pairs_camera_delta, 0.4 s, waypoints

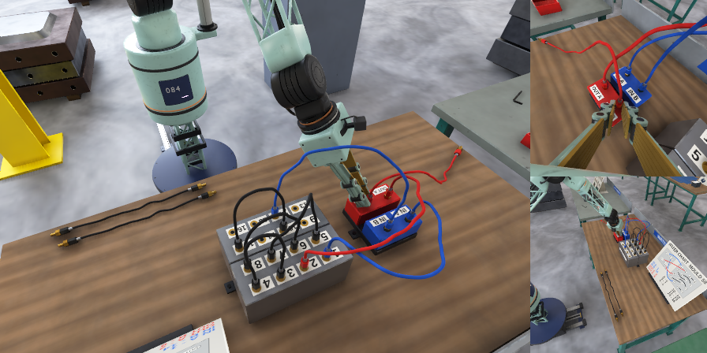R 244 48 786, 52 70 49, -33 70 -64, 16. Base. Camera 721, -3 -68 -73

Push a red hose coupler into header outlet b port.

rotation rx=+0.0 ry=-0.1 rz=+0.0 grip=+10 | base forward=+0 left=+0 turn_left=+0.0
